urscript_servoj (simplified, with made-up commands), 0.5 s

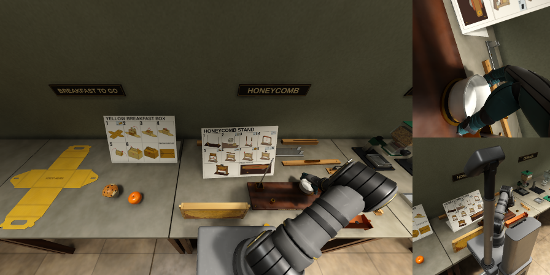R joints 57 50 -3 95 80 36 -152, 391 -384 60, 11 -31 -94, 95 32 0, 73, tips 12 -5 105, 20 81 105, 5 80 106. Torso joints 590. Base. Head 0 45. Camera 21 157 785, 71 0 -71, 0 -100 0
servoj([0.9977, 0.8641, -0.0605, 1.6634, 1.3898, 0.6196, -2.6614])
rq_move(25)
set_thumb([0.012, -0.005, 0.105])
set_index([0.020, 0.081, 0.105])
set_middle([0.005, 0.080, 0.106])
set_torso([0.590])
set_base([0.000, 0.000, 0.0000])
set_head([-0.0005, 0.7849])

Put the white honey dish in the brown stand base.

servoj([1.0085, 0.8976, -0.0494, 1.6495, 1.4099, 0.6125, -2.6950])
rq_move(72)
set_thumb([0.013, 0.013, 0.107])
set_index([0.018, 0.069, 0.106])
set_middle([0.006, 0.070, 0.106])
set_head([-0.0019, 0.7842])
